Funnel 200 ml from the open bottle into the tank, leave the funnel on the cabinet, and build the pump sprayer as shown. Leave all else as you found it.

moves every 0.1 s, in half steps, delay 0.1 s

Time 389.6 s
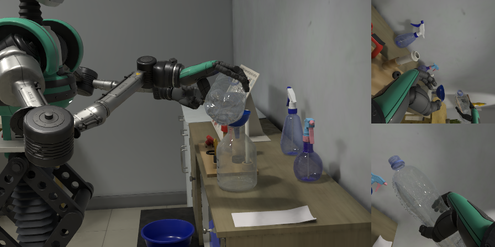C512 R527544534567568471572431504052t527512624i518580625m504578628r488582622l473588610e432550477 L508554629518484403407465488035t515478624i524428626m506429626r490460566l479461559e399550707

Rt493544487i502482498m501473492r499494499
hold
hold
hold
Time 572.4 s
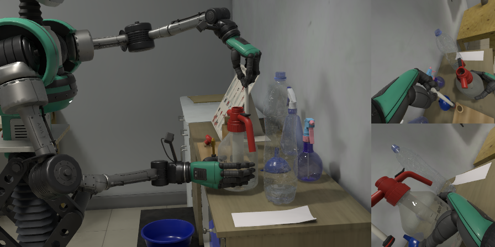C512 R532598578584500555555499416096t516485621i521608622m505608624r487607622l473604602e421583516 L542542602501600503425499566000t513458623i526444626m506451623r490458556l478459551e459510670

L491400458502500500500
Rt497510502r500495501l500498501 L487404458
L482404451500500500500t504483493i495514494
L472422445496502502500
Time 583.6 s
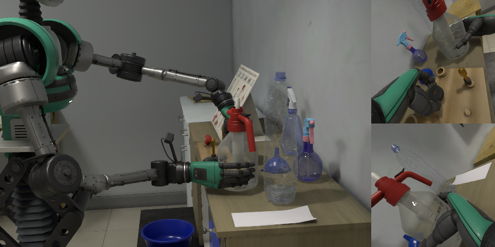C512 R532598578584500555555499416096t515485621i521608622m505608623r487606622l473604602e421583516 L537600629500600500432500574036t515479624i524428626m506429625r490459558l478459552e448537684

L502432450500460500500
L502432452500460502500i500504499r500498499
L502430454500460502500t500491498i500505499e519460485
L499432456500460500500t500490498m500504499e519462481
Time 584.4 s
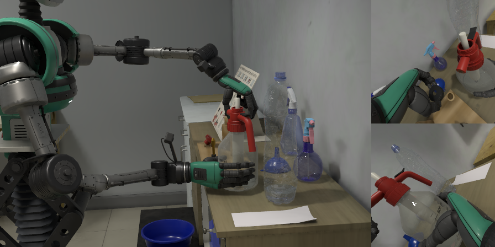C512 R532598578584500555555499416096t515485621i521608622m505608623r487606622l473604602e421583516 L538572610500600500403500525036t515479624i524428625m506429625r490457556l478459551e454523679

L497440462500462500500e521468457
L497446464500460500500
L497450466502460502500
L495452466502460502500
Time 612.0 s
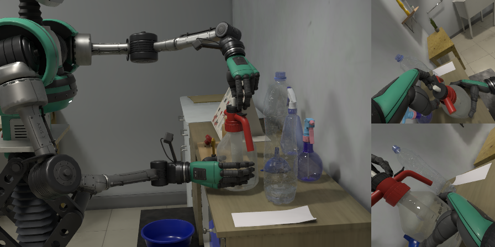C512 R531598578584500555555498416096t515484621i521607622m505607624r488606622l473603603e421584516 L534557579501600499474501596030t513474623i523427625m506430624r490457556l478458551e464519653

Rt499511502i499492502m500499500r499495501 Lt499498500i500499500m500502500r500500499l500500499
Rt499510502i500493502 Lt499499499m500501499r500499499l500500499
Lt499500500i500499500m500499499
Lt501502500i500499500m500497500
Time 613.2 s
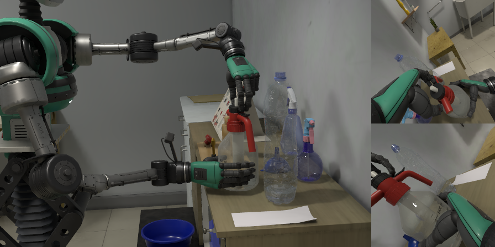C512 R532598578584500555555499416096t516485621i521608622m505607624r487606622l473603603e421583516 L534557579501600500473501596056t515488624i523417625m506418625r490460564l479461556e464519653

L500498500500480500500r500500501
L500498500500462500500
L500498500500444500500l500499501
Rt497511502i500491503m500497500l500499501 L498496498500430500500
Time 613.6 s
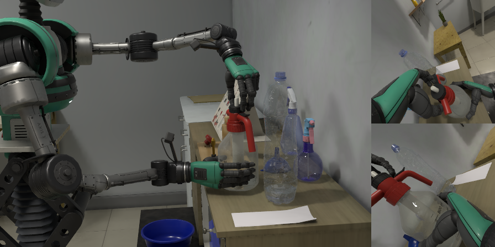C512 R532598578584500555555499416096t516485621i521608622m505608624r487606622l473604603e421583516 L535557579501600500455500589056t515489624i523418626m506418625r490460566l479462558e463518656

Rt497512502i500490503 L498496498500422500500e497462518
Rr500494502 L496498498500418502500
Rl500498501 L496498498500416502500
L494500498500416500500
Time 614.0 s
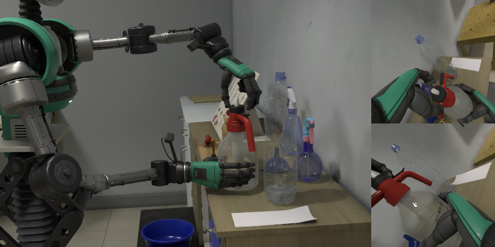C512 R532598578584500555555499416096t515485621i521608622m504608623r487607622l473604602e421583516 L534557579500600501415500552056t515489624i523418626m506418625r490460566l479461559e462512661

L496500498500416500500e505474456
L494500498500416500500
Rl499500500 L494500498502414502500
L494502498502420502500
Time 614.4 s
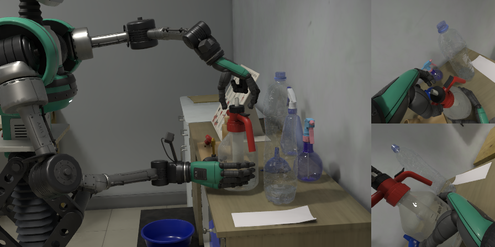C512 R532598578584500555555499416096t515485621i521608622m504608623r487607622l473603603e421583516 L533557579501600500400501495056t515489624i523418626m506418625r490460566l479461559e463507653

L496500498500428502500e500492426
L496500498500440502500
L496498498500456502500e498518454
L496500498500474502500
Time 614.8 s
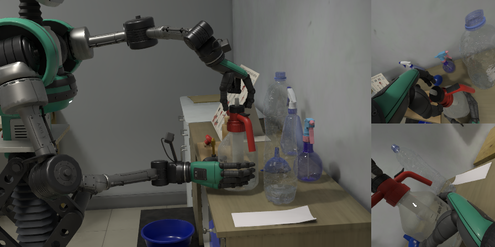C512 R532598578584500555555499416096t515485621i521608622m504608623r487607622l472604602e421584516 L533557579500600500412500452056t515489624i523418626m506418625r490460566l479461559e464506639

hold
hold
L500498500500500500500
hold
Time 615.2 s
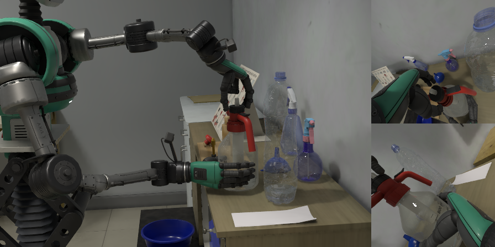C512 R532598578584500555555499416096t514485621i521608622m504608623r487607622l472604602e421584516 L533557579499600500418499442056t515489624i523418626m506418625r490460566l479461559e464509636

L500500500
Rt500512503i499490503 L500504498
L502508498t500497500i500503500m500503500
Lt500491500i500508500m500509500
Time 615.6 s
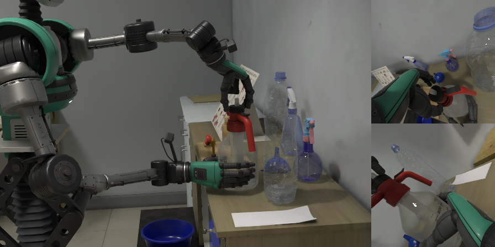C512 R532598578584500555555499416096t514485621i521608622m504608623r487607622l472604602e421584516 L533557579499600500418499442056t515489624i523418626m506418625r490460566l479461559e464509636

L500502500t500488500i500512500m500512500
Rt500511502i499492502 Lt500493500i500508500m500507500
Lt501489498i500506499m500505499r500500499l500500499
Lt502475493i499511497m499510496r500500497l500500498
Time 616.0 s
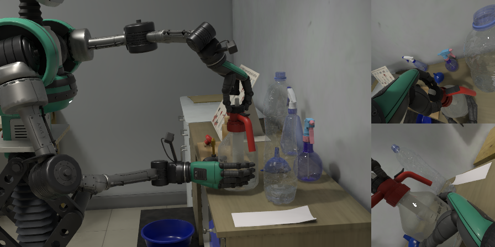C512 R532598578584500555555499416096t514485621i521608622m504608623r487607622l472604602e421584516 L533558579499600500418499442038t515481625i524427626m506427625r490460566l479461559e464509635

Rt500509502i500493503m500498501r500494501 Lt504461485i498518494m499517493
Li498519495m499518493r500500497l501500497
Ri500492503m500497501 L500498500500502500500t503462486i498521494m500519493r500500497
L498498500500512500500t502465487i498520494l501499498
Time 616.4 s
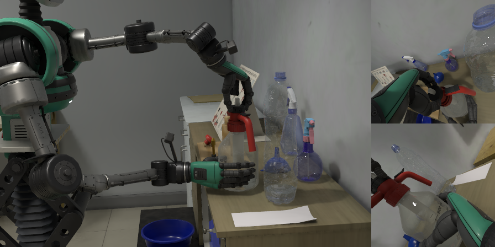C512 R532598578584500555555499416096t515485621i521609622m504608624r487607622l472604602e421584516 L533558579499600500418499442034t516477624i524428625m505428625r490460562l479461556e464509635

Rt500507501i499493502m500499500r500495501 L498498500500520500500t502468489i498518495m500517494r500500497l500499498
Rt500506501i499495502r500496501 L498500502500526500500t501472491i498515496m500514496l500500498
Rt500505500i499495501m500500499 L500500502500528500500t500476493i498513497m500511497r500500497l500500498
Ri500494502m500499500r500496501 L498500502500530500500t498479494i498511497m500509497l500499498
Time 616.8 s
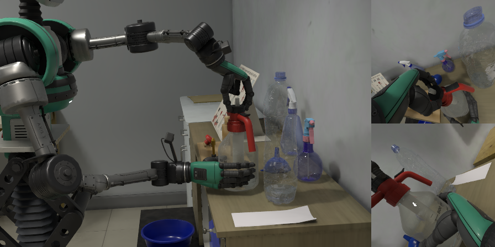C512 R532598578584500555555499416096t515485621i521610622m504608624r487607622l472604602e421584516 L533558579499600500411499455034t518478624i524428625m506429625r490460559l479460554e464509639

Rt500505501i500493502 L498500500500530500500t496481495i498511498m500508498r500499498l500499498
Rt500510503i500491503m500497501r500495501 L498500500500530498500t494482496i499511498m500507498
Rt500516504i500487504m500495501r500494502 L498500502500530498500t493482495i499512498l500499499
Rt500517503 L498500502498528500500t493480495i499513498m501507498r499499499
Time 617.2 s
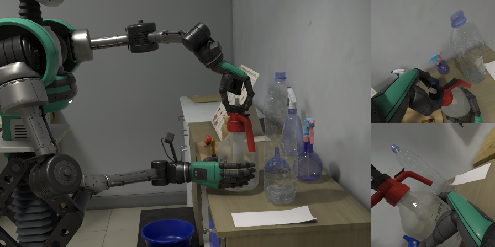C512 R532598578584500554554499416096t515485621i521609622m504608623r487607622l472604602e421584516 L533558579500600501403500474034t520478624i523427625m505431625r491459557l479459552e464510646

Rt500518504i500486504m500494502 L500500502498524502500i499514497
Rt500514503i500488504l501499501 L500500500500516500500t493479494m501507498r499499499
Rt499511502i500489503m500495501 Lr500498499
Rt499510502i500490503m500496501r500494501 L498500498500502500500t497481495m500505498
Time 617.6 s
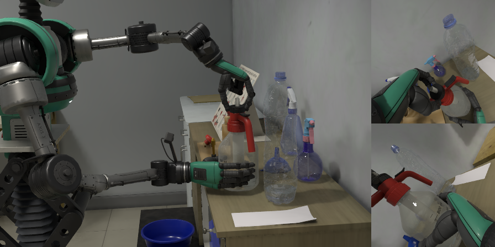C512 R532598578584500554554499416096t516486621i521609622m504608624r487607622l472604602e421584516 L533558579500600500401500487032t516476624i524426626m506432624r490458556l478458551e464510650

Rt498508502i500492503m500497501r500495501l500497502
Rt498506501r500496501 L500500500t497483496i499514497m501504499
Ri500493502m500498500
Rt498504501i500493502m500499500r500497501 Lt498488497i499509498m501503499
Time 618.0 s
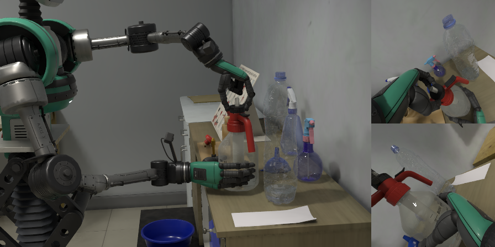C512 R532598578584500554554499416096t516485621i521610622m504608624r487607622l472603603e421584516 L533558579500600500401500487032t515477624i524427626m506432624r490457556l478458551e464510650

Rt498503500i500494502l500498501 Lt499496499i500503499m500501499
Lt500501500i500499500m499499500
Rt498505501i500493503l500499501 Lt500501500i500498500
Rt498507502i500491503m500498500l500501499 Lt500501500i500498500m500498500
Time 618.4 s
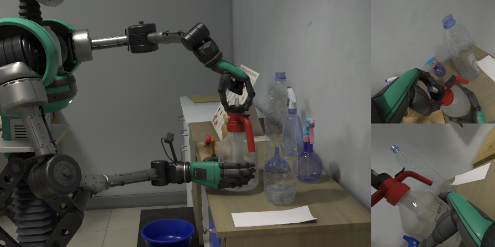C512 R532598578584500554554499416096t516484621i521610622m504608624r487607622l472603603e421584516 L533558579500600500401500487034t515478624i524426625m506431624r490457556l478458551e464510650

Rt498510502i500490503m500497500r501496501 Lt500502500i500498500m500497500
Rt498509502l500497501 Lt500507500i500495500m500492500r500501502l500501501
Rt498507501i500493502m500498500 Lt500510500i500492500m501487500r500502504l501502503
Lt500508500i500495500m501487500r500503505l501502506
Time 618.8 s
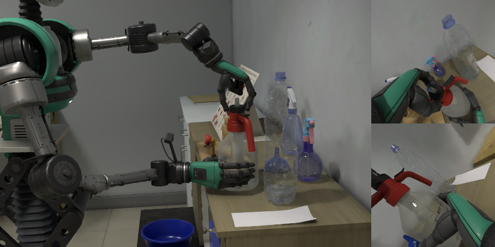C512 R532598578584500555555499416096t515484621i521608622m504607624r487607622l473603603e421584516 L533558579500600500401500487044t515482624i524421626m505425625r490457557l478459552e464510650

Rr500497501l500499501 Lm501494501r500501506l500500504
Rt498509502i500493502 Lm500500501l500501502
Rt498511503i500492503m501498501 Lr500499503l500500502
Rt498512503i500491503r500496501l500498501 L500496502r500500502
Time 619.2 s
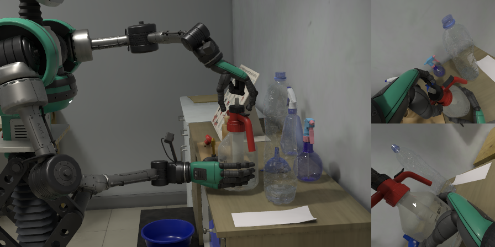C512 R532598578584500555555499416096t515484620i521608622m504607624r487607622l473603603e421584516 L533558579500600500401500488056t515488624i524417625m506417625r490459563l478460556e464510650

Rt499512503 L500482502r500500502e498484502
Rt500511502i500492502l499498501 L500466502l500500502
Rt500508502i500494502m500499500r500497501 L498452504r500501501
Rt500506501i500495502 L498450504r500501501
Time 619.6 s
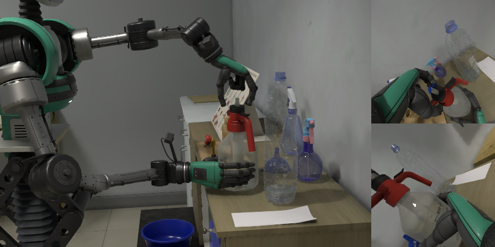C512 R532598578584500555555499416096t515484621i521608622m505607624r487606622l473603603e421583516 L533553580500600500401500487056t515489624i524417625m506418626r490459565l478461559e464508651

Rt499505501m500500499r500497500 L498452504
Rt499505501r500498500l500499501 L500464502
L500478502
Rm500500501
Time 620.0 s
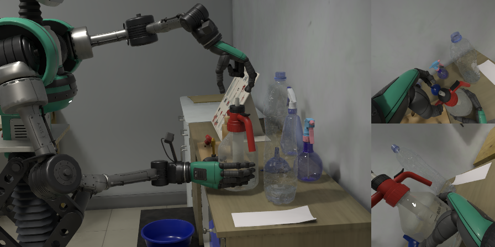C512 R532598578584500555555499416096t515484620i521609623m505608624r487606622l473603603e421583516 L532545580500600500401500488056t515489624i524417625m506418626r490460566l478461559e463504651

Rt499506502i500493502m500499501
Rt500507502m499498501r500497501l499500500
hold
Rt501506502i500495502m499499500l499501500
